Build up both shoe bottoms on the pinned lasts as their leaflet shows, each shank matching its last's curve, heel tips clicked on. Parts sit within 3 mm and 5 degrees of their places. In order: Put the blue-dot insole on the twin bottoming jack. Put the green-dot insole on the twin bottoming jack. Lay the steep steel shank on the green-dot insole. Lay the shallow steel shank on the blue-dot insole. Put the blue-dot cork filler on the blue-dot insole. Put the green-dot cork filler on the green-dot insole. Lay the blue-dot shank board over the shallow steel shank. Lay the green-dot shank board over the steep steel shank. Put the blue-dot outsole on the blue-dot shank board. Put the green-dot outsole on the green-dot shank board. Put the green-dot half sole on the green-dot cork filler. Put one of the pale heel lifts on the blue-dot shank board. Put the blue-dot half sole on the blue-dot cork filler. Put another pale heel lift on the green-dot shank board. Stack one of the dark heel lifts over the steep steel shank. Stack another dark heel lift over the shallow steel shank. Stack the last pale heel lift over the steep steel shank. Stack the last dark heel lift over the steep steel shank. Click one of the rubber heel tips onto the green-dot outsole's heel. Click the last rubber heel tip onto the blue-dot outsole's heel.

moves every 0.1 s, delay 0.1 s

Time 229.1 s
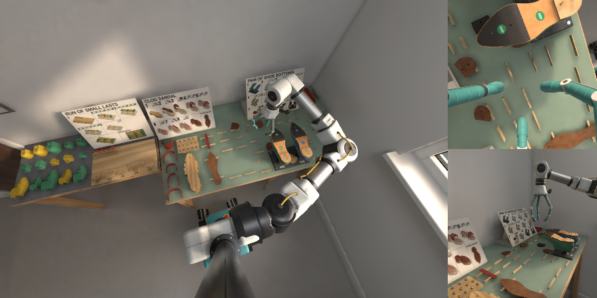C566 R555703370500600500438500421059t500464699i531518699m469518699e617657313

hold
R496496502t500498500i502501500m498501500
R493496506t500495500i504503500m496503500
R485507516499500500500
R478521524
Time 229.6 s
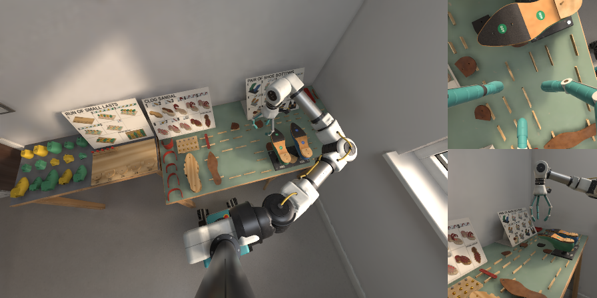C566 R553703371500600500438500422066t500461699i534520699m466520699e615658316

R471534532497500499500
R469540536497500498500
R467542537496500498500
R467542537496500498500
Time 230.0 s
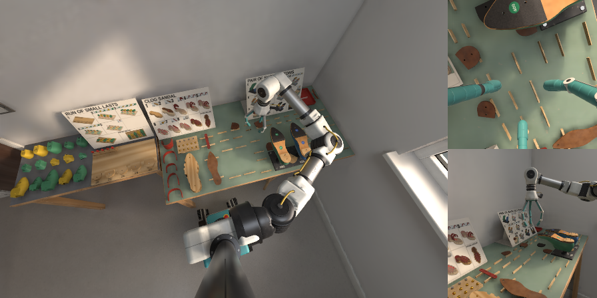C566 R544715382501600495438497422068t500460699i535520699m465520699e603664327

R467541537497500499500
R467541538497500499500
R468541538497500499500
R467541538497500498500
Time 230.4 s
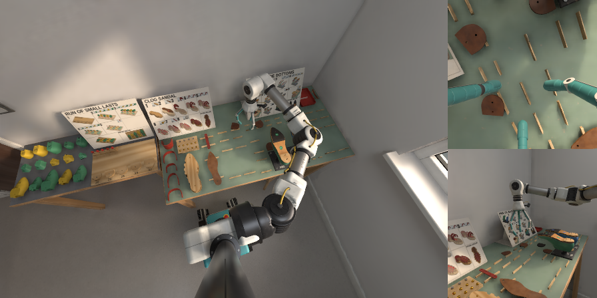C566 R533730396503599489438493422068t500460699i535520699m465520699e586669337

R467541537498500498500
R469540536498500498500
R476537528
R484531518
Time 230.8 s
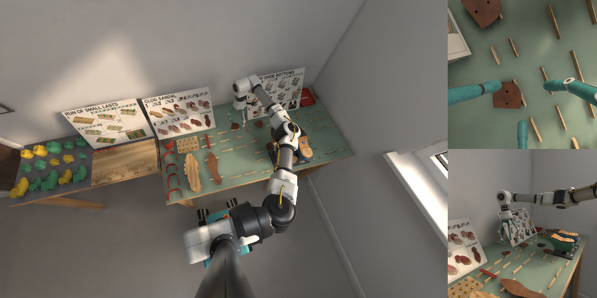C566 R523745409505599484438490422068t500460699i535520699m465520699e564672344

R492519508
hold
hold
hold
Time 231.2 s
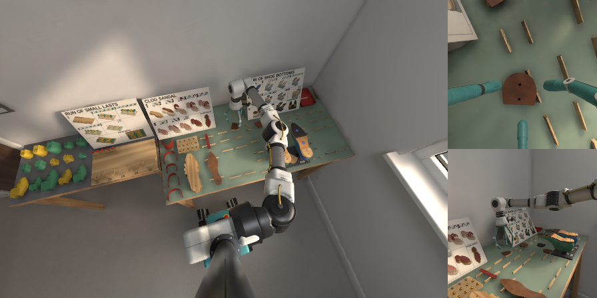C566 R520752412505599484438491422068t500460699i535520699m465520699e560673345

R500507499500500501500
R501515498
R501520498
R500518498500500501500
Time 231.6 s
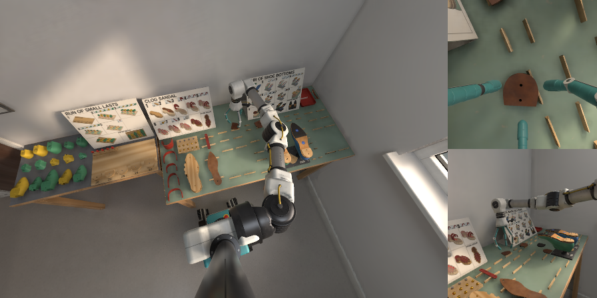C566 R520755412504599484438490422068t500460699i535520699m465520699e559675344

R500516498
R500514498
R499509498
hold
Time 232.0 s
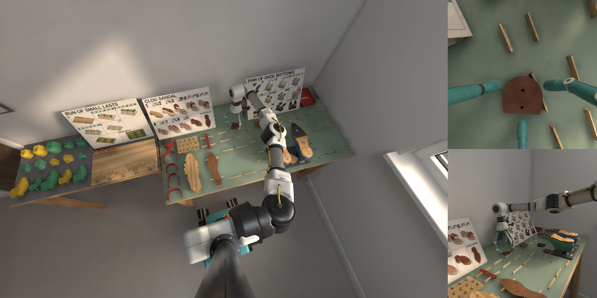C566 R520761412504599484438490422068t500460699i535520699m465520699e558677344

hold
Rt500502500i498499500m502498500
Rt500508500i493496500m507496500
Rt500512500i490494500m510494500
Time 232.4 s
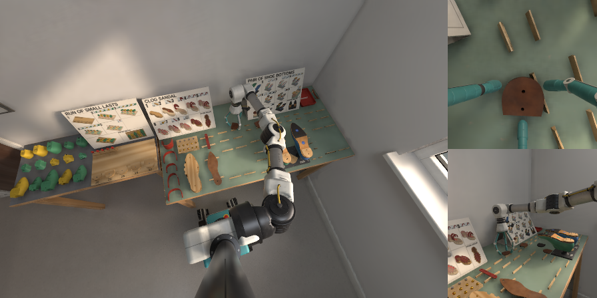C566 R520762412504599484438490422065t500461699i534520699m466519699e558678344

Rt500511500i490494500m510494500
Rt500501500i499499500m501499500
Rt500501499i495497498m505497498
Rt500506499i491495498m509495498
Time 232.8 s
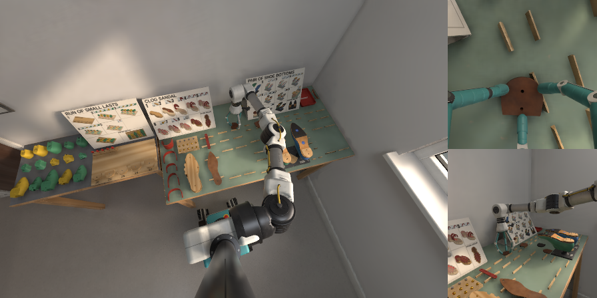C566 R520762412504599484438490422048t500471699i527516699m474515699e558677344

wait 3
R500499498
hold
R500497498
R500495498
R500488498
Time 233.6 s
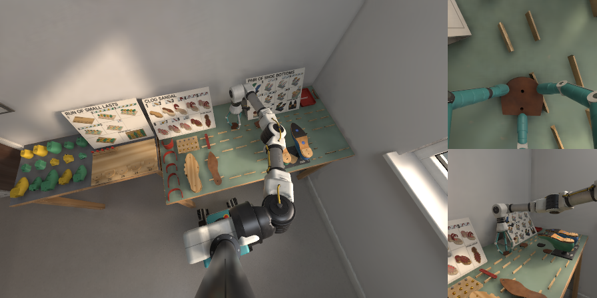C566 R520761412504599484438490422046t500472699i526515699m475515699e558677344

R500478498
R500465498
R502455496
R510453488500502500500
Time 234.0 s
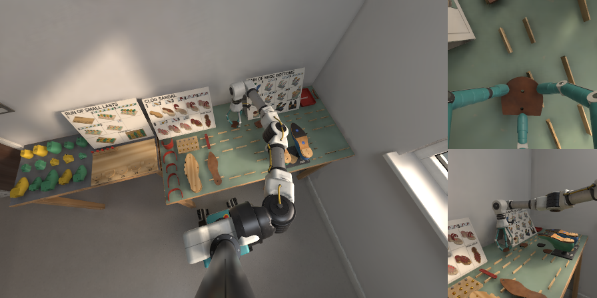C566 R520751412504599484438490422046t500472699i526515699m475515699e562673344

R520457478501505499500
R532467466501510499500
R539475459502514499500
R544481455502517498500
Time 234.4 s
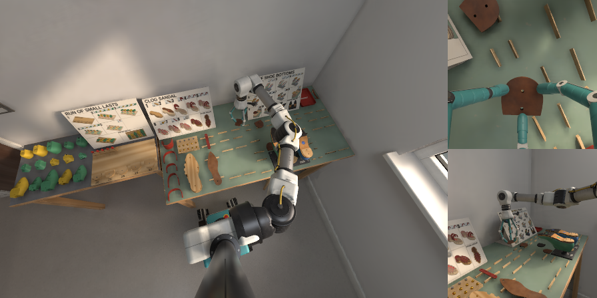C566 R530739403503599487430493429046t500472699i526515699m475515699e580671339

R544483453502519498500
R544483453502521498500
R544483453502522499500
R544483453503523499500
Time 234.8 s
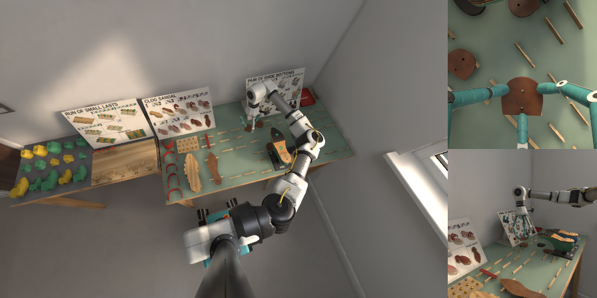C566 R545733387502599490415497447046t500472699i526515699m475515699e601669327

R544483453503524499500
R544483453503524499500
R544483453502524499500
R544483453502524499500
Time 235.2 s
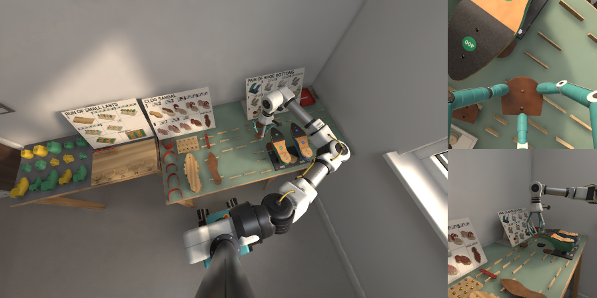C566 R561728371501600494403500474046t500472699i526515699m475515699e619663310

R544482454502523500500
R544482454503522500500
R544483454502521500500
R542483454502520500500
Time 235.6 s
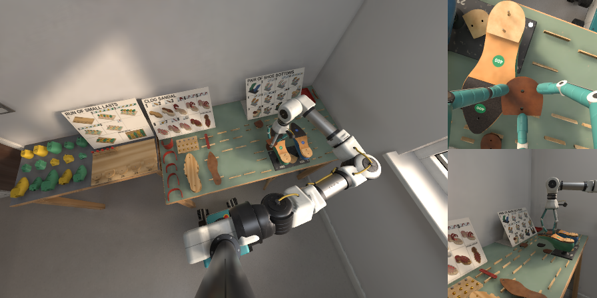C566 R576722356501600498400501501046t500472699i526515699m475515699e632650288

R540484457502519501500
R533489463502515501500e511465441
R527495470501511501500
R519506478
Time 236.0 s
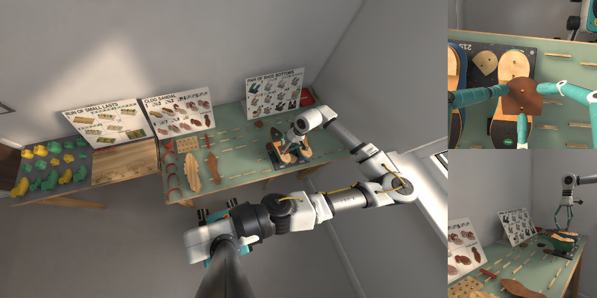C566 R589719343500600501402499521046t500472699i526515699m475515699e636637268

R516515484
R510522489
R505523494
R501516497
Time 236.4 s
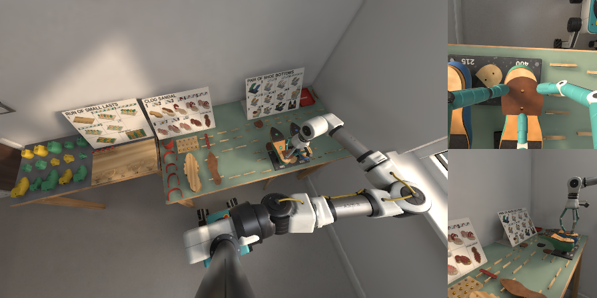C566 R593725339499600500403499523046t500472699i526515699m475515699e636634263

R499508499
hold
hold
hold
hold
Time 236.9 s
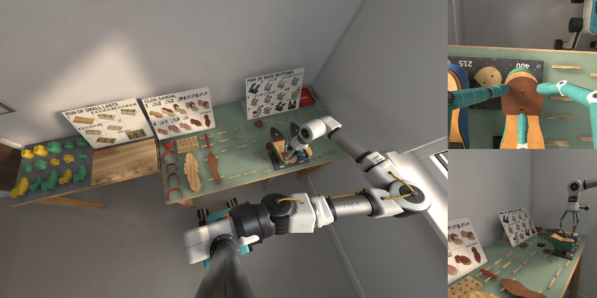C566 R593728339499600500403499523046t500472699i526515699m475515699e636634263

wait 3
R499502500500501500500
R499506500
R499510499500501499500
R499511499501501499500
R499513499
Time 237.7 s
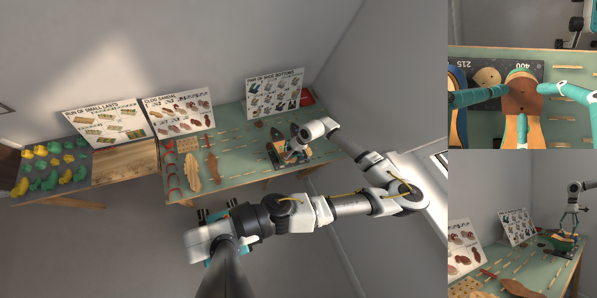C566 R593731339500600500403500524046t500472699i526515699m475515699e636635264

R499513499
R499510499
hold
R499500499500500500500
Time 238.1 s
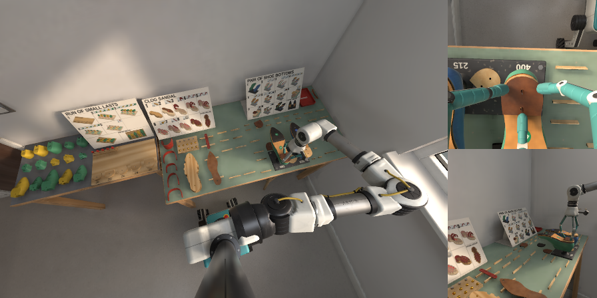C566 R593735339500600501403500524046t500472699i526515699m475515699e636635265

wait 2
Rt500505499i493496499m506496499
Rt500500499i498499499m501499499
Rt500494500i503502500m496502500
Rt500492500i505503500m494504500
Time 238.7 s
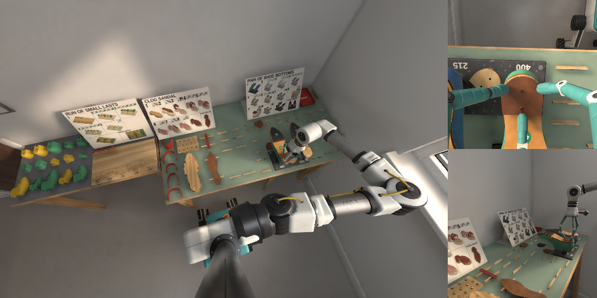C566 R593735339500600501403500524046t500471699i526515699m475515699e636635265

Ri506503501m494504501
Ri503502500m497502500
R499491499t500496500i504503500m496502500
R499479499t500496501i504502500m496502500
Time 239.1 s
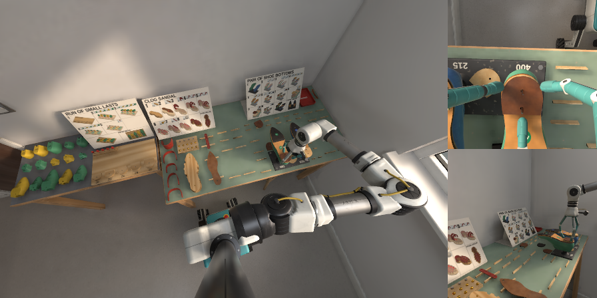C566 R593735339500600501403500524061t500463699i532518699m468518700e636635265

R498471501
R496473505t500499500
R492482517500499500500
R486492533500498500500
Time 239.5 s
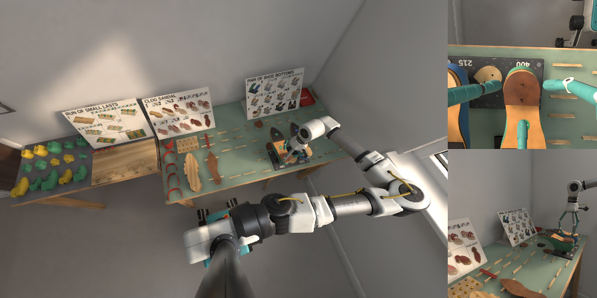C566 R593726341500600501403500524068t500460700i535520700m465520700e636635266

R480499546500497500500
R477502554500496500500
R476502557501495500500
R476502558501495499500
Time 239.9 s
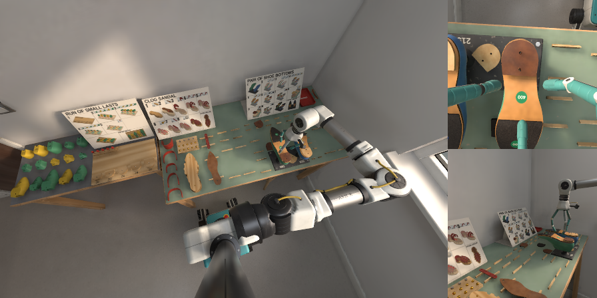C566 R587726356500600500402499520068t500460699i535520700m465520700e633647283

R475501558501495499500
R475502558501495499500e473530553
R475501558502494500500e469526551
R476501558502494499500e466521549
